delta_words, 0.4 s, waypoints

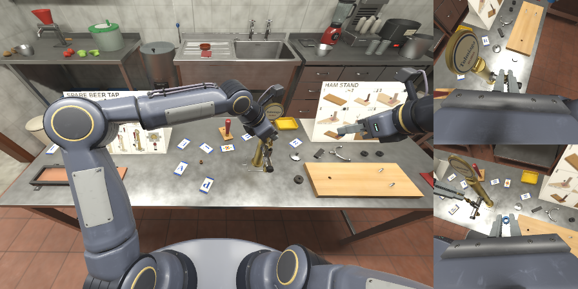R 366 324 339, -23 79 57, 93 0 37, 15. L 186 390 381, 64 75 17, 25 0 -97, 6. Base. Head 0 49. Camera 657, 0 75 66, 100 0 0

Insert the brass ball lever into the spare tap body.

R left 1 close 5 L right 1 down 11 near 1 tipaway 0 close 6 B500500500 E499500
